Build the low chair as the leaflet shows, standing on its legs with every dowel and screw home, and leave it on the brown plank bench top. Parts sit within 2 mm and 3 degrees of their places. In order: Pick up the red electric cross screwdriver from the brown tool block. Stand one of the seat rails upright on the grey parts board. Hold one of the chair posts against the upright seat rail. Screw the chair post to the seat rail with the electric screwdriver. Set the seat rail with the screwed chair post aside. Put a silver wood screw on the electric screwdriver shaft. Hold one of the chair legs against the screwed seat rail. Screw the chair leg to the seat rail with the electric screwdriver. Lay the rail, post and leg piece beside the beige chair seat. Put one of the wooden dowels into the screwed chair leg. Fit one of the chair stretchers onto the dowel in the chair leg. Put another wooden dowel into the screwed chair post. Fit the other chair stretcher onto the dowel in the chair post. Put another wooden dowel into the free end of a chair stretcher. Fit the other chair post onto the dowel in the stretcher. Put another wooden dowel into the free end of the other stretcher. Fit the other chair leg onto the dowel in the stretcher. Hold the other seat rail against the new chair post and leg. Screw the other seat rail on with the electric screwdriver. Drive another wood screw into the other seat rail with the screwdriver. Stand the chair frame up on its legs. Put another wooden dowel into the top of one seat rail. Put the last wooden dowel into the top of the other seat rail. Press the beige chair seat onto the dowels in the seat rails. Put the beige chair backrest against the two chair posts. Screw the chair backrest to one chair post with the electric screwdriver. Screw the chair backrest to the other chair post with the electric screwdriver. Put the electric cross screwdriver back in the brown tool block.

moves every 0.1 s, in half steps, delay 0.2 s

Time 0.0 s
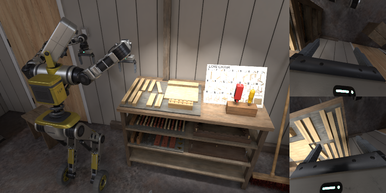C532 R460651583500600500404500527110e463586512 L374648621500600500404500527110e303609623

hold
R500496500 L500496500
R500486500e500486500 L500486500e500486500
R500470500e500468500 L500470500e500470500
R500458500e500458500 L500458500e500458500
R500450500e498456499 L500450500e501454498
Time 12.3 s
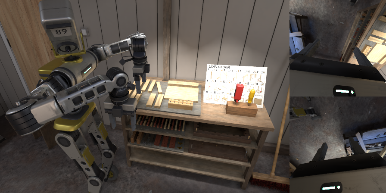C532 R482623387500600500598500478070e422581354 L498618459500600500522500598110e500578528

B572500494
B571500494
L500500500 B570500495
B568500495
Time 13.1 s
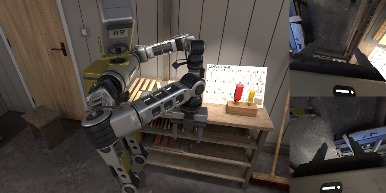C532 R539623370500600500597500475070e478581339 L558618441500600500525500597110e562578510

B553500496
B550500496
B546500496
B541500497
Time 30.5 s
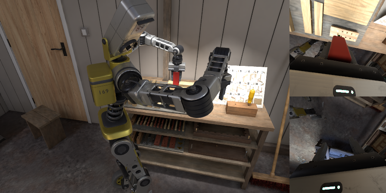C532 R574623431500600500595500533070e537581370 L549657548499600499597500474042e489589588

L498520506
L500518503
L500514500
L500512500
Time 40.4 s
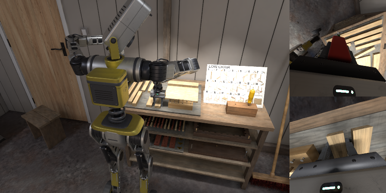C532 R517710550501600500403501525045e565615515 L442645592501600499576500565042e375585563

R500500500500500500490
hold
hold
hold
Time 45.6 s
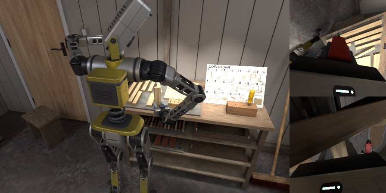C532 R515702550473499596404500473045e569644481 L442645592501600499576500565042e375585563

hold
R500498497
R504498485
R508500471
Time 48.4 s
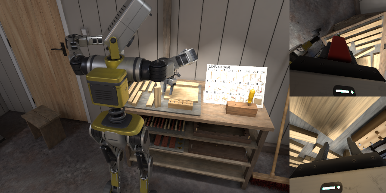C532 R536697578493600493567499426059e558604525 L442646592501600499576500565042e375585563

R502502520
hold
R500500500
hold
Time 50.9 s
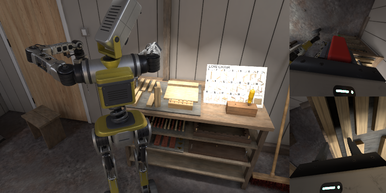C532 R466698611500600500596500472059e511605570 L381645568502600499532500595042e339585510

R487500500500498500485
R489500501500498500500
R492500501
R489500501500498500500
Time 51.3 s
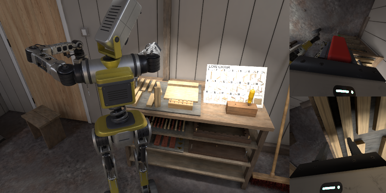C532 R464698611500600500596500473044e510605570 L381645568502600500532500595042e339585510

R486498501
R492500501500498500500
hold
hold
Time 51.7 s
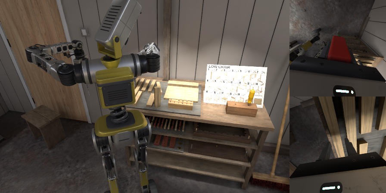C532 R462697612500600500597500474044e508606570 L381645568502600500532500595042e339585510

hold
hold
R500510500
R500522500
R500536500
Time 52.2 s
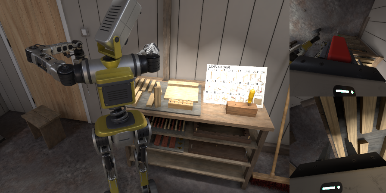C532 R462698612500600500597500475044e507606570 L381645568502600500532500595042e339585510

R499542502
R500538500
R500528500
R500516500
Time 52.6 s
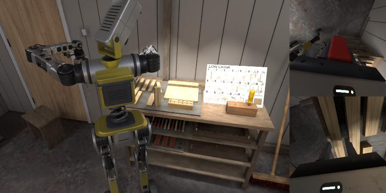C532 R462706612500600500597500475044e504613569 L381645568502600500532500595042e339585510

hold
hold
R500498500500500500460
R502498501500500500460
R502500501500500500460
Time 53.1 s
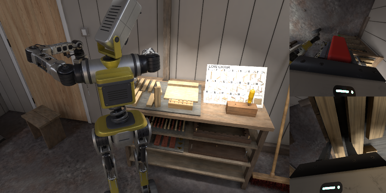C532 R462709612500600500597500475044e504614568 L381645568502600500532500595042e339585510

R500500500500500500490
R500500500500500500490
R500500500500500500490
hold
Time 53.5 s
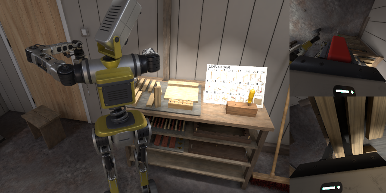C532 R462709612500600500597500475030e504614568 L381645568502600500532500595042e339585510

hold
R500484500
R500466500
R500446500
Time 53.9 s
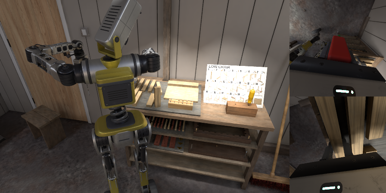C532 R462708612500600500597500475030e504613569 L381645568502600500532500595042e339585510

R501432498
R500410500
R500394500
R500384500500500500500
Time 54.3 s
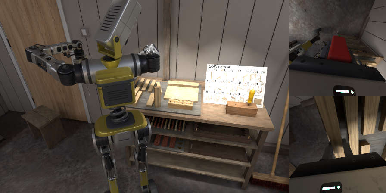C532 R462696612500600500597500475030e509603570 L381645568502600500532500595042e339585510

R498384499
R498386499e515434491
R501394498
R501420498
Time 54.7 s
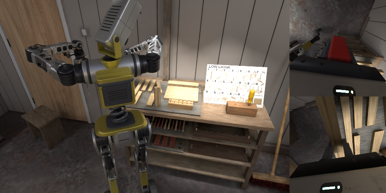C532 R462670612500600500597500475030e515588569 L381645568502600500532500595042e339585510

R500450500
R500478500
R500492500
hold
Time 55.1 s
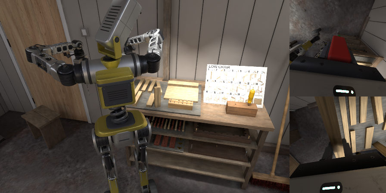C532 R462655612500600500597500475030e516582567 L381645568502600500532500595042e339585509

hold
B500500497
B500500488
B500500475
L503498500 B500500463
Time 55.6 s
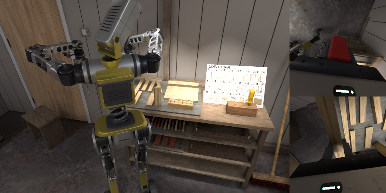C532 R463655612500600500597500474030e517582566 L382645569502600500533500595042e339585511

R503500500 L504498501 B500500452
B500500442
R503498500 B500500435
B500500429
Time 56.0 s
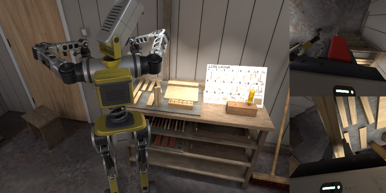C532 R481655610500600500593500462030e531582557 L395645577502600499544500590042e347585527

R501498498 B500500426
B500500425
B500500427
B500500431
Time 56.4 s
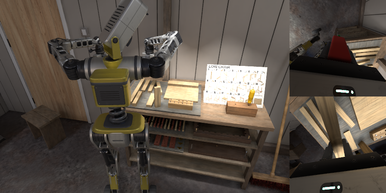C532 R511655600500600500582500443030e549582537 L420645588502600499563500578042e362585550

B500500437
B500500445
B500500455
B500500466
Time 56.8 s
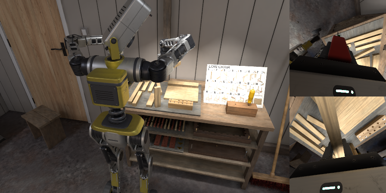C532 R537655586500600500568500427030e560582517 L446645592501600499577500563042e380585567

R497498500 B500500478
L497498500 B500500490
R497498503
hold
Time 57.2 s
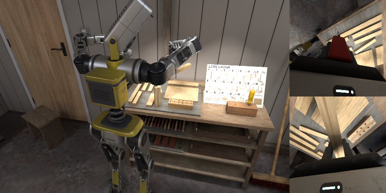C532 R547655578500600500561500421030e563582510 L457645592501600499583500556042e388585572

hold
hold
R496502489505494504500
R491504480510486510500
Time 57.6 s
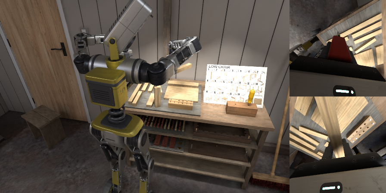C532 R547655578500600500561500421030e563582510 L457645593501600499583500556042e387585572

R492502475520470519500
R492500475530454530500
R492498478538448536500
R493494484542448540500
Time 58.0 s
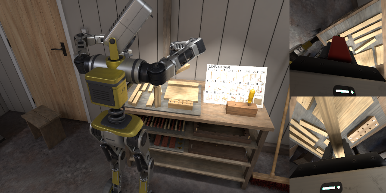C532 R545656574489599511573516434030e573585499 L457645593501600498583500556042e387585572

R491492485544450544500
R490492484544454544500
R490490481546458548500
R488490480546464551500
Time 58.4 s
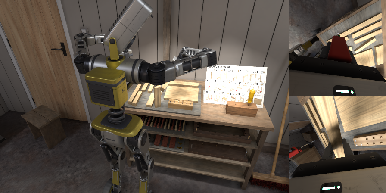C532 R543655570452583529580555477030e582598483 L457645593501600498583500556042e387585572

R486490476545472555500
R481490472544484559500 L501496498
R478494470538504564500 L510490490
R474498469525522567500 L526480477
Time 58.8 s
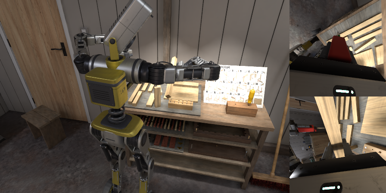C532 R541653566418544536553583519030e583614474 L457645593501600498583500556042e387585572

R476504470510540560500e496542429 L549464462
R477510471497554552500 L564454449500502500500
R479516472487558538500 L570450443
R480518474482556529500 L568452445500502500500
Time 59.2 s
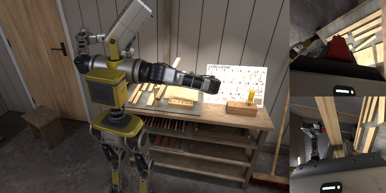C532 R535653559420498560517595526030e581624459 L465640587501600499583500556042e395581573

R482518475482552522500 L563456451500502500500
R483520473483546515500 L558458454500502500500
R484520472484540510500 L555460455
R486518470488532508500e472528452 L562456450500502500500
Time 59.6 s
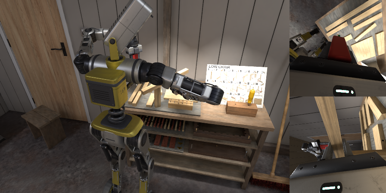C532 R531657554453494588504600509030e578628443 L479630575501600499584500554042e408575573

R489516473492522504500e479518465 L572448443500504500500
R494508482496510502500e486510479 L579444438500504500500
Re495504491 L580444436
R501500498 L578446439501502498500
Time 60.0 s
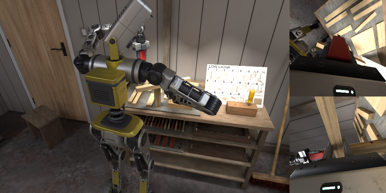C532 R528661548473500596500600500030e573633435 L494620563500600499585500553042e424569568

R500500500 L574448441
L559458453498502499500
L539472468
L520484485
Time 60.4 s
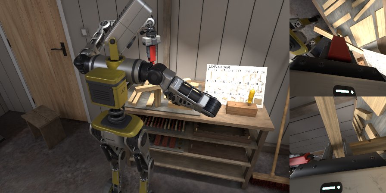C532 R528661547473500596500600500030e572633434 L511608550500600499586500551042e441564559

L505494494
hold
hold
hold
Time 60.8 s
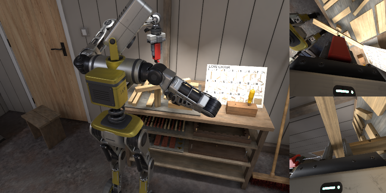C532 R528661547473500596500600500030e572633434 L514606546501600498586500551042e443563557

R497500507
R495500516
R494500521
R494500521
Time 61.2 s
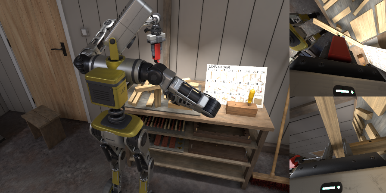C532 R528662549473500596500600500030e572635435 L514606547501600498586500551042e443563557

R495504516
R497508510
R498510506501500498500 L500498500
R499510502
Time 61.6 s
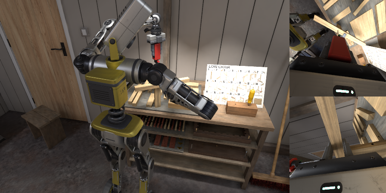C532 R527663553473500596500600500030e570640437 L514606547501600498586500551042e443563557

R500514497500500497500
R500520497497500495500
hold
R500520497497500495500
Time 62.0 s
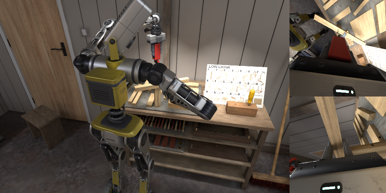C532 R527663553473498596500600502030e570640438 L514606546501600498586500551042e443563557

hold
hold
hold
R498514499
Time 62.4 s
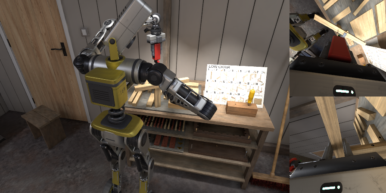C532 R527663553473498596500600502030e570640438 L514606546501600498586500551042e443563557

R498508499495500496500
R500504497497500497500
R500500497498500499500
R500502497
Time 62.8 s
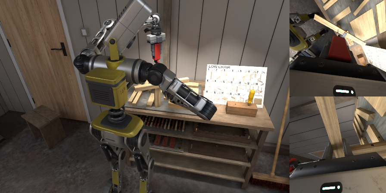C532 R527663553473500596500600500030e569640437 L514606547501600498586500551042e443563557

R500508497
R500514497500500497500
R498518499
R498520499
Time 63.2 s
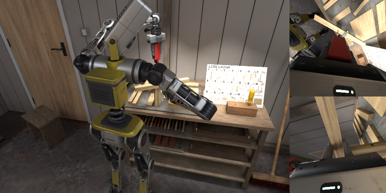C532 R527663553473499596500600501030e569640437 L514606546501600498586500551042e443563557

R500520497497500495500
hold
hold
hold
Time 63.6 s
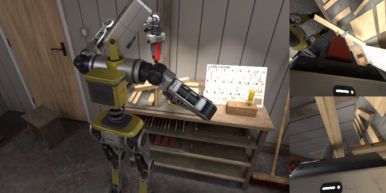C532 R527663553473498596500600502030e569640438 L514606546501600498586500551042e443563557

L499504504
L498512506
L498518506
L499518504
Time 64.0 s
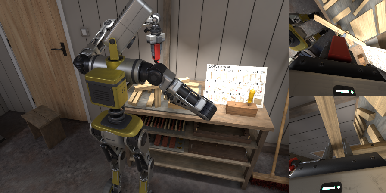C532 R527663553473498596500600502030e569640437 L514607547501600498586500551042e443564558

L499516504502500501500
L500514503
L502514501
L502514501
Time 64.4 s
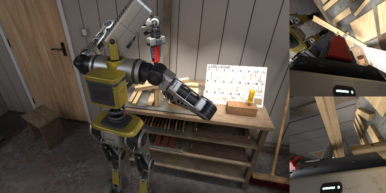C532 R527663553473498596500600502030e569640437 L514611548500600499586500551042e443565559

L500516500
L501522498
L503532497499502502500
L501540498
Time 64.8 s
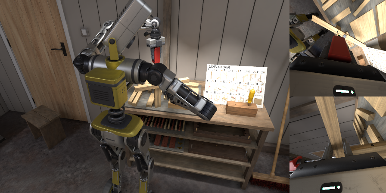C532 R527663552473499596500600501030e569640437 L514612547502600499586499551042e442565559

L499546504
L502542507
L502512501
L498506499
